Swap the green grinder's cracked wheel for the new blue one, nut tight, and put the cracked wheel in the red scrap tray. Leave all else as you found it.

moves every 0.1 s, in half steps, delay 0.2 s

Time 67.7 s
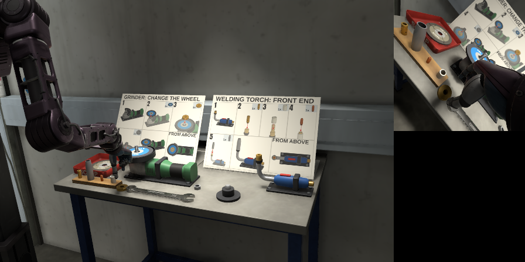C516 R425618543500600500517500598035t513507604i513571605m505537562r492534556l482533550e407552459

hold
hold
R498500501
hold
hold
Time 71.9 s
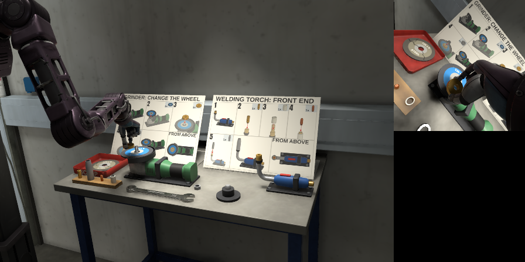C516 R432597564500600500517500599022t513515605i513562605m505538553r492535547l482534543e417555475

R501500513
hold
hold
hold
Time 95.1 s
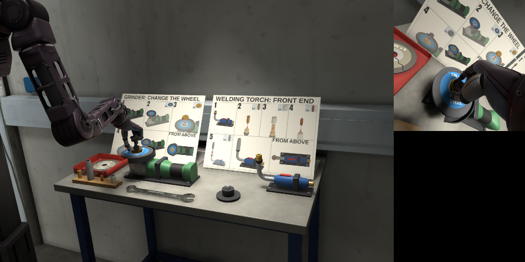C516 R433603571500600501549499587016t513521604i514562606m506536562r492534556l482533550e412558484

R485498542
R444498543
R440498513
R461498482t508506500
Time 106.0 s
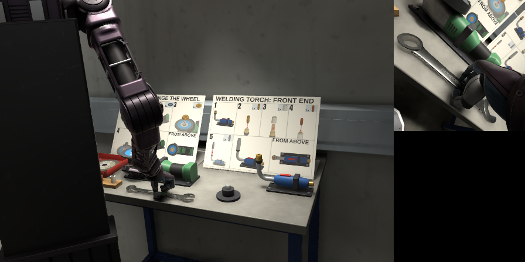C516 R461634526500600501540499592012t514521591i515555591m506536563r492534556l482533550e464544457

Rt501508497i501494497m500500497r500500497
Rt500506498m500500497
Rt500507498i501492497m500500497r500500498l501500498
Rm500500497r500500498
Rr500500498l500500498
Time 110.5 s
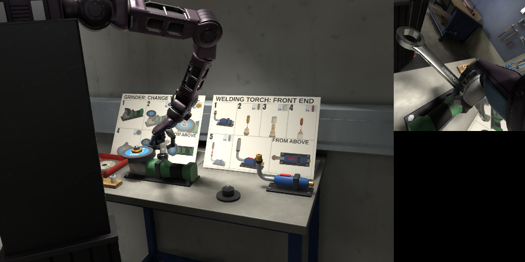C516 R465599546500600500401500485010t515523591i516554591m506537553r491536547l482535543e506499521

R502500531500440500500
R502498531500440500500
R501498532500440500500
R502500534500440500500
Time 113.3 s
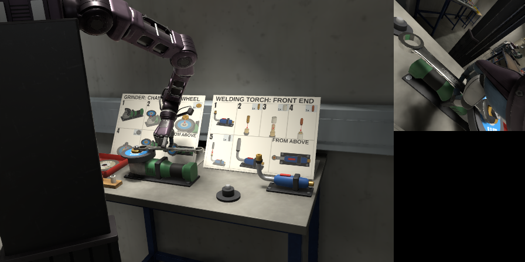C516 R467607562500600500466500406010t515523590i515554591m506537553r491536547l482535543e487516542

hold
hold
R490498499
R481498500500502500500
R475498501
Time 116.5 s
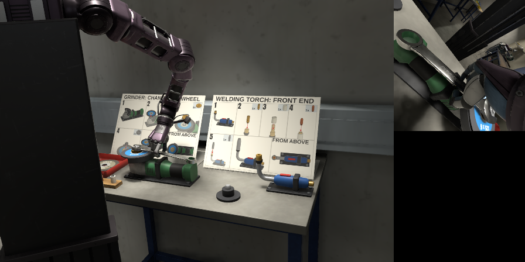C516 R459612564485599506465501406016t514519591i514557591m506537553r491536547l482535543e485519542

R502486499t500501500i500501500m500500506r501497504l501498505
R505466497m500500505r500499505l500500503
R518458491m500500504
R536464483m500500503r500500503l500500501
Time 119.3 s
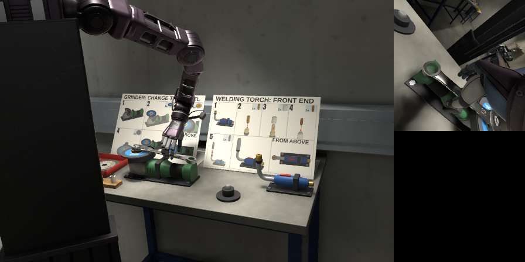C516 R474608558486599505464500407059t513505605i517576605m503577605r490578602l477571593e493513537

R496518500t500512500i500488500m500488500r500488500l500494499
R496518500t500510500i500488500m500488500r500488500l500489500
R497510499t500510500i500488500m500488500r500488500l500488500
Rt500504500i500495500m500496500l500496500
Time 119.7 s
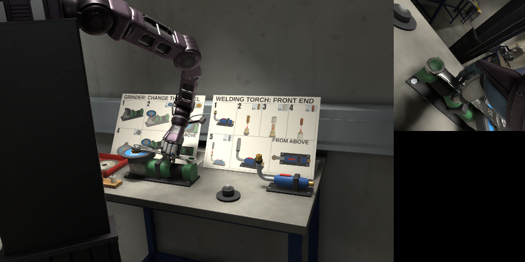C516 R473612558486599505463500407030t513519605i518561605m503562605r490564602l477561592e490517538

Rt501510497i500494498m500497499r500492500l500499500
Rt503524490i499487495m501493497r500493500l500499500
Rt505536481i499481492m501488496
Rt504531482i499483493m501490496l500497499
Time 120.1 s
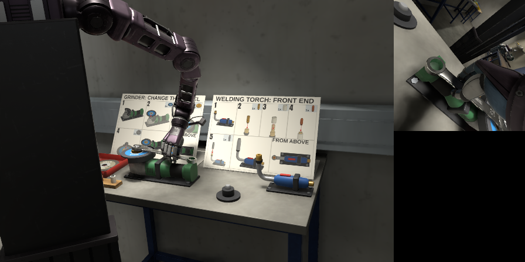C516 R473613558486599505464500407012t513528604i518552604m503554605r490552602l477554592e489518538

R497498499t503522487m500494497r500498500l501494499
Rt503518489i500483492m500497498r500498500
R497496499500502496500t503518490i501482491m500497499
R496482498493502485500i501481491r500498500
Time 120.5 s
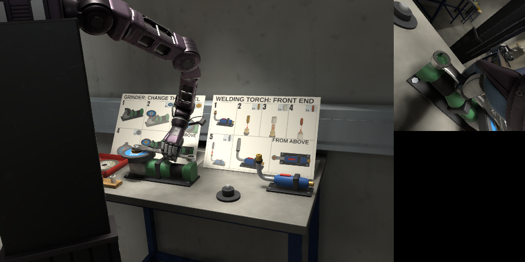C516 R473613558486599505464500407000t514541599i516548603m504544601r490548602l476554592e489518538

R495470496490504476500t502518490i501482492
R489474481490516480500t502516492i501484494m500498500
R480486463492530491500t501514493i499486494m500499500r500499500l500495499
R476494452493536500500t500512495i500487495m500500501
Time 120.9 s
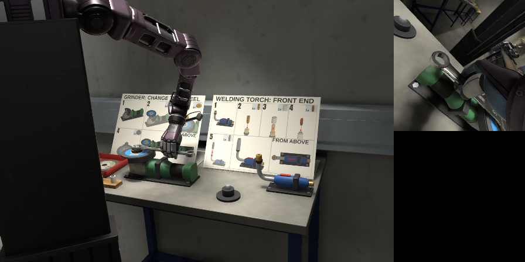C516 R473610557497600501462500408000t514540600i518546603m504543601r490546602l477553592e490516539

R476496449495538503500t501510496i503489496m500501500
R475496447495538503500t500508498i502490497m500502501
R478498443493538504500t500506498i499494498
R478498443496536505500t500506498r500499500
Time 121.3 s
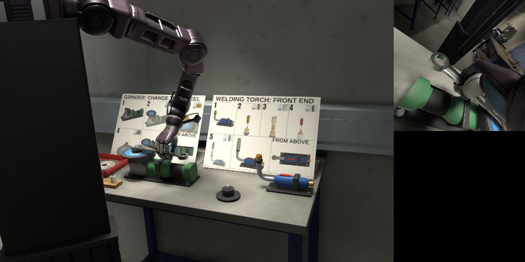C516 R469609548498600498440497420000t513538601i518545603m504544602r490545602l476552592e494512535

R472498442497536507500t501504499i500497499m500501501r500498500l501499500
R464496444497538507500i500499500m500502501
R459496448496538505500t502503499
R452498454496536505500t502502500i500501501
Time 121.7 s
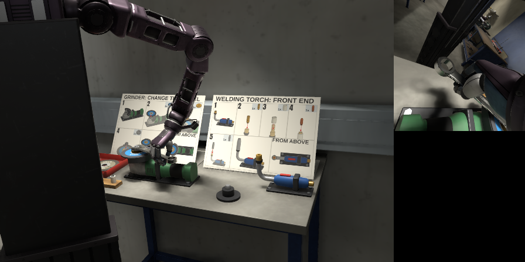C516 R464609537494600495421492439000t512536602i517544604m504545603r490544602l477549591e499510529

R446498460497536507500t502500500i500502501m500501501
R442498465499536505500t501495502i500505501m499502501r500506500l500502500
R440496471499536505500t502496501
R436496475500536507500
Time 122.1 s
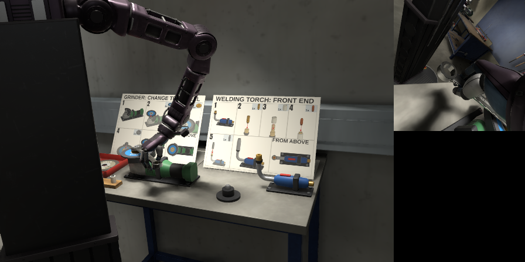C516 R454609529489599495408488463003t511530604i517545605m504547604r490543602l477549592e501509525

R432498480501536506500t504505500
R431498486500536504500t504509499
R428498489499538503500t505512499
R429498494501538502500t505514498
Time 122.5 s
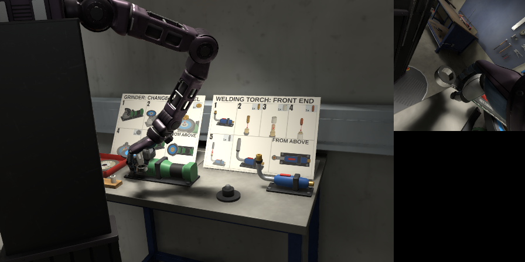C516 R442609526484599498402484488017t510520606i517549605m503549605r490549602l477551592e502511522

R431498497503536501500t505516497
R434498500502532499500t505517497
R441498503500528500500t505518496
R446496507500524500500t505518496
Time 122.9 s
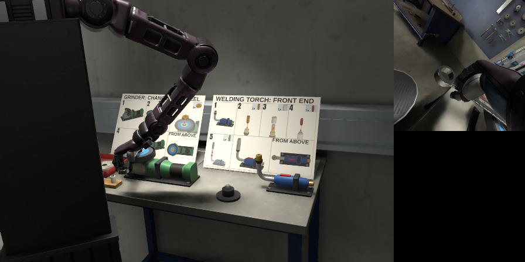C516 R430609526483598502403483514014t511522606i517549605m503549605r490549602l477551592e501518515

R447496509502524499500t505518496
R449496512502524499500t505518495
R450496514502526499500
R448496518500526500500t504517495
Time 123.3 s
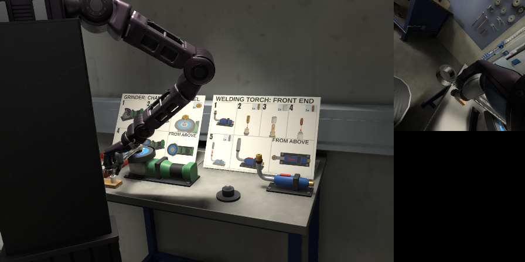C516 R422609528483598505407483531010t512526605i517549605m503549605r490549602l477551592e499524509

R448496518500524500500t504517495
R450496521502524499500t504516496
R452496522502522499500t504517496
R464496517501514497500
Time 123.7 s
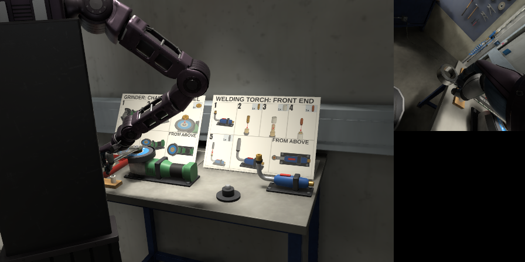C516 R415609530484598508414482547008t513528604i517549605m503549605r490549602l477551592e495532502

hold
hold
Rt503520494
R480494510499498498500t503521494
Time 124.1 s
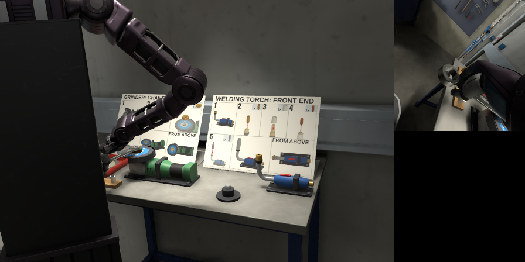C516 R412609532485598510418482554010t513526605i517549605m503549605r490549602l477551592e491536498

R492494502499490498500t503522493
R505494497501482497500
R516496500500480496500
R523496507496482493500
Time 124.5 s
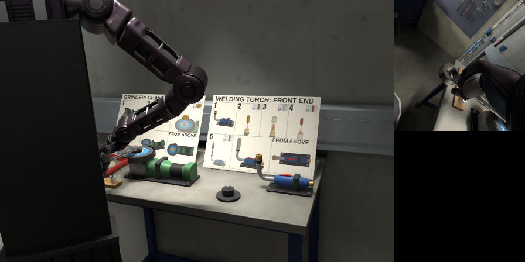C516 R413609531484598509415482550004t514532604i517549605m503549605r490549602l477551592e492535499

R525498527496488489500t500508497
R528500546493494485500t499503499
R527500556492498484500t498500500
R525500557492500484500t498498501
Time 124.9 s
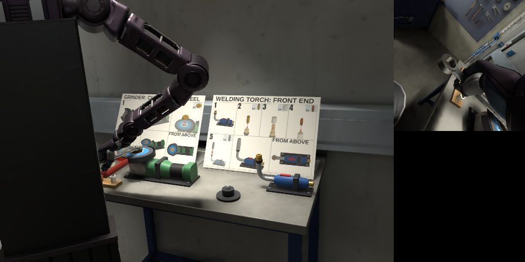C516 R418608534488599506410487541000t516542601i517551605m503549605r490549602l477551592e496529508

R521500555492500484500t497496501
R518498550493500485500t497496501
R511498533497498490500t497496500
Rt497497500
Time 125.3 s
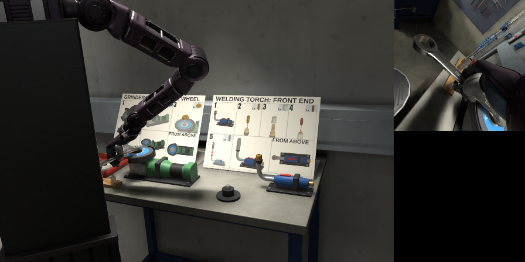C516 R424609544499600500409499542000t514536603i517550605m503549605r490549602l477552592e495524521

Rt497498500
Rt498499500
Rt499499500i500497500m500497500r500496500
Rt501499500i500496500m500496500r500495500
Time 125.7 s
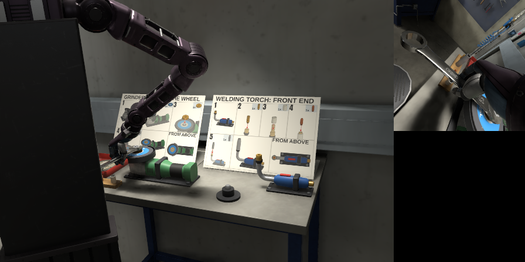C516 R425609547501600499409502541006t512530604i517549605m503549605r490549602l477552592e495522525

R498498501m500495500r500495500
Rm500495500r500496500
Rt501505499i500499499m501500500r500497500
Rt501509497i500497498m501501499
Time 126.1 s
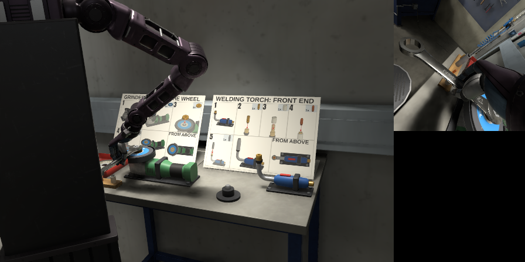C516 R425609547501600499409502541006t512527604i517547605m503544605r490544602l477552592e495522525

Ri500497499
Rt500508498m500500499r500498499
Rt500506499i500497500r500497498
R497498490i500496499
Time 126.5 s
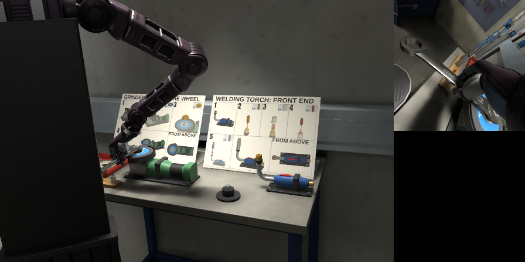C516 R425609547501600499409502541003t512530603i518547605m504544604r490543603l477552592e495522525

R494498478r500498499
R492498472r500499500
R493498469
R493492474
R495482480
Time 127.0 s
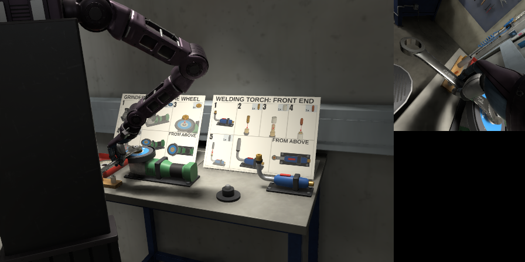C516 R424609544501600499409502541003t512529604i518547605m504544604r489542602l477552592e495523523

R497472490
R497466495
R498474497
hold
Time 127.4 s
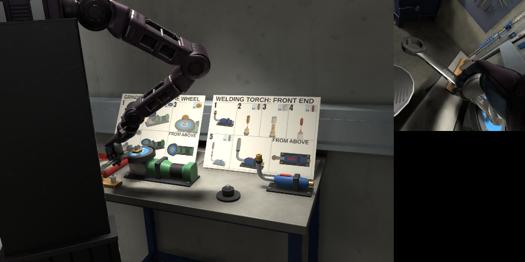C516 R424605540501600499409502541003t512530604i518547605m504544604r489542602l477552592e497522521

R497496499
hold
hold
Rt499507498r501498499l501499500
R498500501
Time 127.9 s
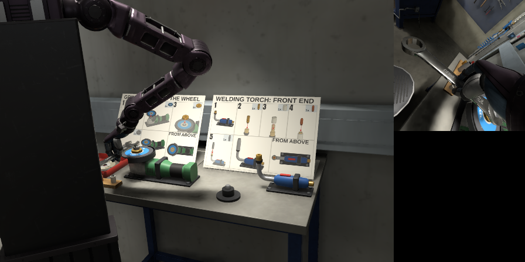C516 R424602539501600499409502541003t512530604i518547605m504544604r489542602l477552592e498520521

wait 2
R521498492505514509500r500499500
R544498483511526519500
R556498476512534521500e532486402
R557500475510538517500e520494390
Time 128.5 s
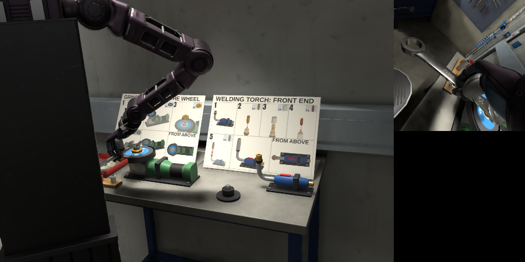C516 R426602539497600501412497547003t512530604i518547605m504544604r490542602l477552592e499519518

R549500477504544511500e508500390
R541500482500548504500e500502402
R535498488497550499500
R532498490495550499500
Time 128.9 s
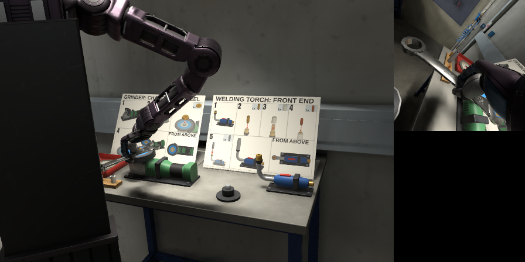C516 R437602534487599509430485570003t512530604i518547605m504544604r490542602l477552592e504517497

R532500490493550500500
R531500489493550500500
R531498489493550500500
R531498489493550500500e485504455
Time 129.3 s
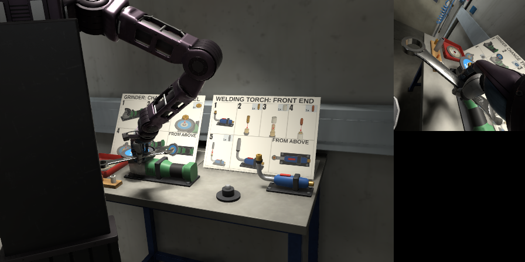C516 R445602532490599508459488591003t512530604i518547605m504544604r490542602l477552592e502518482

R531500489495548499500e483506461
R529498490495548499500e482506462
R529498490492550498500
R530502491492548498500
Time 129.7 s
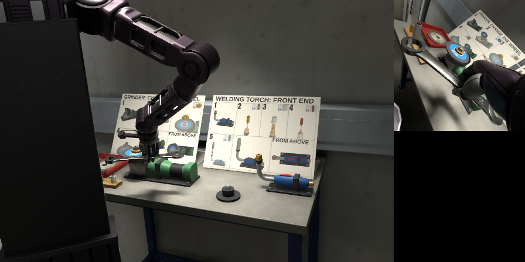C516 R452602529493600507494493600003t512530604i518547605m504544604r490542602l477552592e499519472

R527520491493546500500
R525538492495542499500
R516560495496528500500
R506578499497514499500e461550500
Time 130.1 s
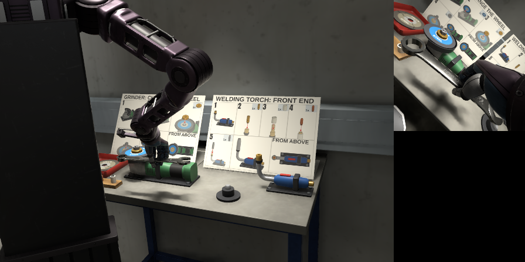C516 R459605527495600503529499596003t512530604i518547605m504544604r490542602l477552592e494522465

R500580500e463548508
R498570501e466540506
R497550499e474530507
R497532499
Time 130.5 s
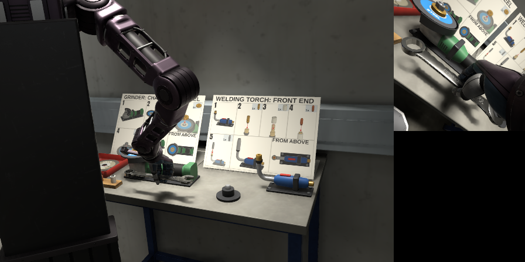C516 R461621526495600502538500592003t512530604i518547605m504544604r490542602l477552592e486532463

R498524501
R498524501
R497514502
hold
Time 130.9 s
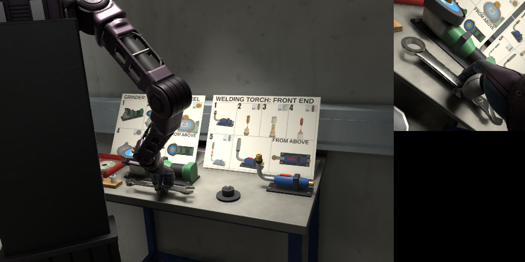C516 R461629526495600502538500593003t512530604i518547605m504544604r490542602l477552592e481537464

hold
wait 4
R499498503
Rt499506498i499495498
hold
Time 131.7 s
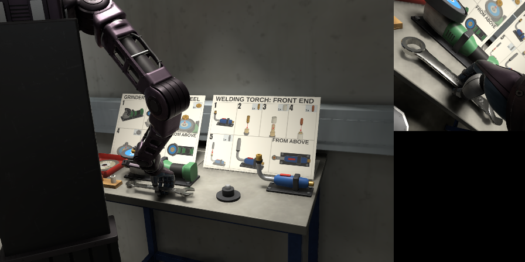C516 R460630526495600502538500593003t512530604i518547605m504544604r490542602l477552592e480538464

hold
R498500501t500504499i500498499
Rt500501500i501500500r500499500
Rt500498500i501503500m500502500r500502500l500502500
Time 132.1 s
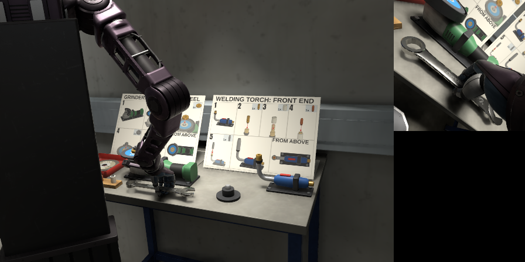C516 R461630527495600502538500593003t511530604i517546605m504544604r490542602l477552592e480538464

Rt500496500i500504500m500505500r500504500l500503500
Rt500491500i500511500m500512501r499513500l500507500
Rt501487500i500514500m500514501r500517500l499511500
Rt501487500i500512500m500511501r500515499l500510500
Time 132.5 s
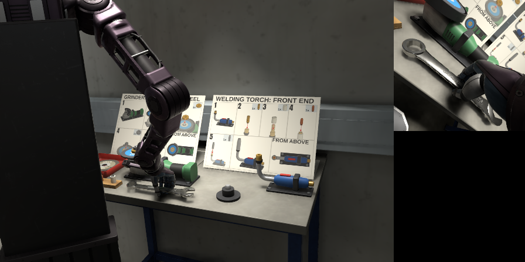C516 R461630527495600502538500593010t511526604i518550605m504547604r490545602l477554592e480538464

Rt501495500i500505500m500507500r501510498l500505500
Rt501501500i500500501m500503500r500504499l501500500
Ri500498500r500501500
R498488501r500499501
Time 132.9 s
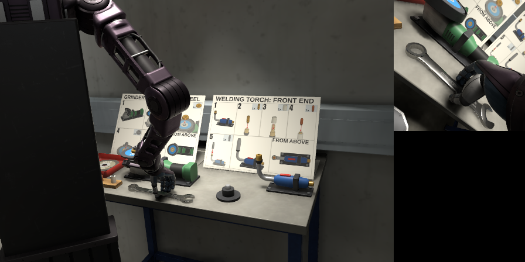C516 R461630527495600502538500593034t512515604i518562605m504560605r490562601l477564592e480538464

R498464501t500501500r500498501
R498440501t500489500i500511500m500511500r500510500l500511500
R498426501499502498500t500477500i500523500m500523500r500518501l500518497e539460495
R497418502498504497500t500473499i500527499m500523501r500522501l500519495e538458498
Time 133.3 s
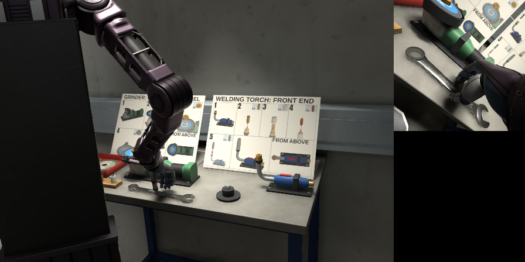C516 R461625527495600502538500593031t513518604i518561605m504561605r489562602l477563592e481536464

R497416502499504494500m500519500r500517500l500513495e534458498
R497420502499504494500r500511499
R497430502497504495500r500507499l500504498
R496448500l500503498
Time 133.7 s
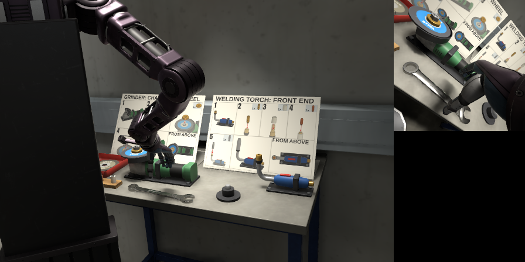C516 R461608527498600501540500592081t513491604i518589604m503587606r489585603l477584588e489527463

R497474502499502498500
R498492501
Rl500500501
Rl499500500
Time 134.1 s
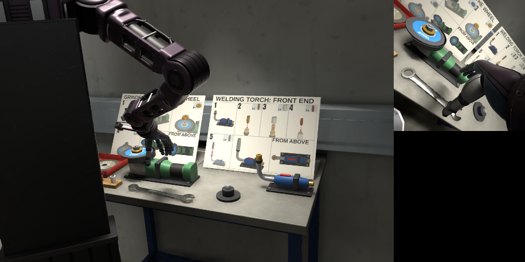C516 R461599526500600500542500591081t513489603i518589604m503589605r489590602l477588586e492523462

Rl500500501
hold
hold
hold
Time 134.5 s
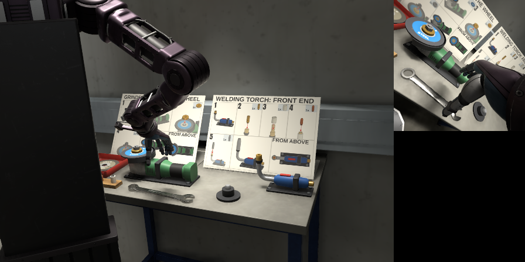C516 R461599526500600500542500591081t513489603i518589604m503589605r489590602l476587586e492523462

hold
hold
Rl500499501
hold
Rl500501500
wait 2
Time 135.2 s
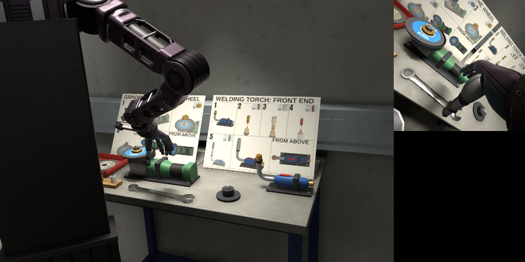C516 R461599526500600500542500591081t513489603i518589604m503589605r489590602l476587586e492523462

hold
hold
hold
hold
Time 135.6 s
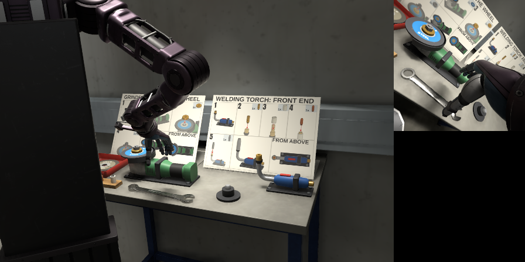C516 R461599526500600500542500591081t513489603i518589604m503589605r489590602l476587586e492523462

hold
hold
